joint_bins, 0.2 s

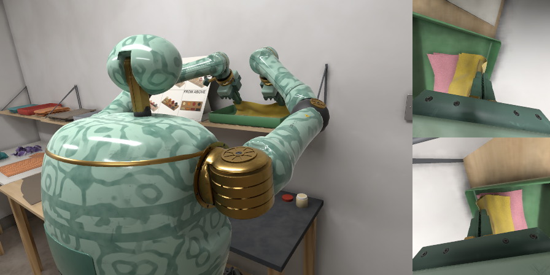R joints 101 7 -60 66 87 -117 -3, 660 -57 425, 65 -1 -76, -76 1 -65, 2. L joints 120 23 -96 74 105 -90 -10, 659 131 426, 65 1 -76, 76 0 65, 2. Torso joints 362. Base. Camera -308 -470 613, 74 61 -28, 61 -79 -9

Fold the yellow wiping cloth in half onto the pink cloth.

125 128 128 126 125 132 125 0 124 126 128 124 127 130 125 0 128 128 128 128
